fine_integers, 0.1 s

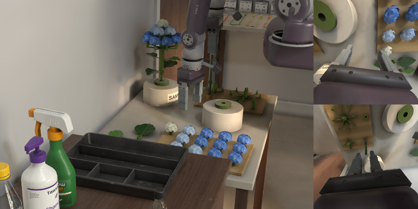R 356 -170 942, -1 0 -100, 0 100 0, 26. L 370 93 824, 0 -1 -100, 31 95 -1, 76. Base. Camera 1 1646 1446, 28 -89 -37, -95 -31 2
35645,-17028,94236,1,-31363,-23,2624,37028,9286,82426,4984,31006,-187,7632,0,0,0

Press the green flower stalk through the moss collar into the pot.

35760,-16970,92857,1,-31352,6,2624,41715,13825,81477,2996,31254,-8,7631,9,-3,1
